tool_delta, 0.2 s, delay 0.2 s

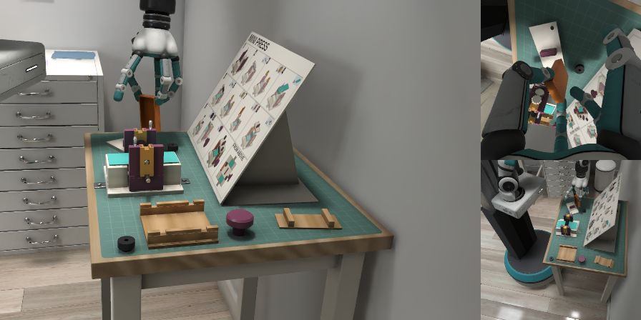R -177 287 1122, -2 98 -19, 94 -4 -33, 41, tips 0 -30 146, 89 -29 145, 14 19 144, -18 27 147, -90 -30 144. Base. Camera 411, 3 35 94, 100 -7 0

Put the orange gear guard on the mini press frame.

R438507513484486440485t500506498i500500500m500500500r504490497l501500501
